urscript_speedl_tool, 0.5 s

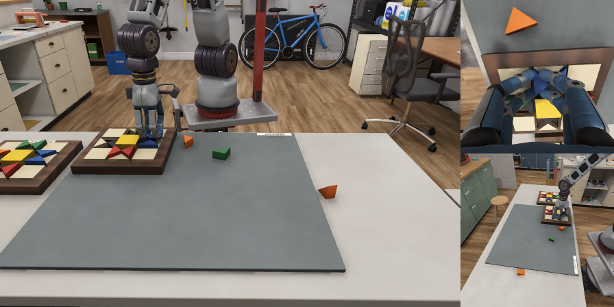R -222 384 773, 0 100 -1, -4 -1 -100, 6, tips 18 -12 146, 18 10 146, -18 12 146, -18 -11 146. Camera 443, 0 50 86, 100 0 0

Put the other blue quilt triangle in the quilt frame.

speedl(in_tool([-0.001, -0.002, 0.003, 0.00, 0.00, 0.00]), a=5)
rq_move(238)
set_thumb([0.000, -0.016, 0.005])
set_index([0.000, 0.026, 0.010])
set_middle([0.000, 0.025, 0.010])
set_ring([0.000, -0.025, 0.010])
